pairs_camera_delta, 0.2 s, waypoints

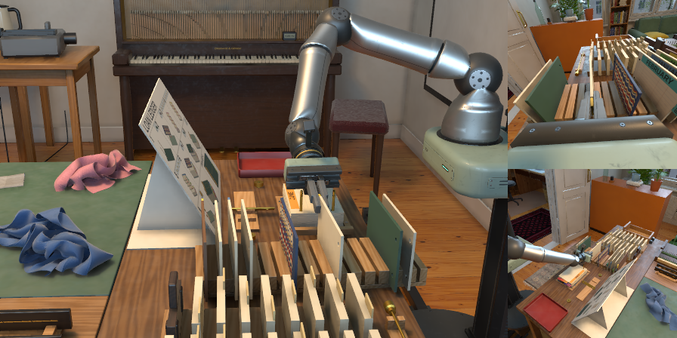R 131 71 1137, 10 65 -75, -99 4 -11, 4. Base. Camera 575, 1 -94 -35

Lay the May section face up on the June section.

position x=+0 y=-18 z=-4 rotation rx=+0.0 ry=+0.4 rz=+0.1 grip=-4 | base forward=+0 left=+0 turn_left=+0.0
